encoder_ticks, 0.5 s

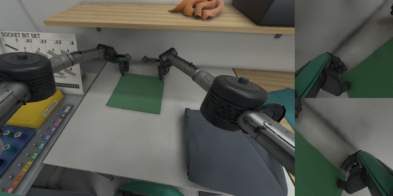R joints 82 -11 -82 17 55 -45 33, 718 18 818, 1 0 -100, 99 10 1, 29, tips 15 25 124, 21 69 125, 4 70 126, -13 70 122, -28 72 109. L joints 89 26 -105 40 96 -35 6, 733 248 820, 1 0 -100, -99 17 -1, 30, tips 15 -24 125, 21 -69 125, 4 -69 125, -12 -70 122, -28 -72 109. Torso joints 238. Base. Head 8 42. Camera 138 12 1286, 64 10 -76, 14 -99 -2
2980,1921,1112,2244,2674,1536,2424,29,15,25,124,21,69,125,4,70,126,-13,70,122,-28,72,109,3064,2345,849,2501,3143,1654,2116,30,15,-24,125,21,-69,125,4,-69,125,-12,-70,122,-28,-72,109,238,0,0,2048,2140,2526

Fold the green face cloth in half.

2981,1887,1124,2179,2687,1555,2389,30,15,25,124,21,69,125,4,70,125,-13,70,122,-28,72,109,3057,2339,853,2490,3146,1656,2107,30,15,-25,125,21,-70,125,4,-70,125,-12,-71,122,-28,-72,109,238,0,0,2048,2138,2526
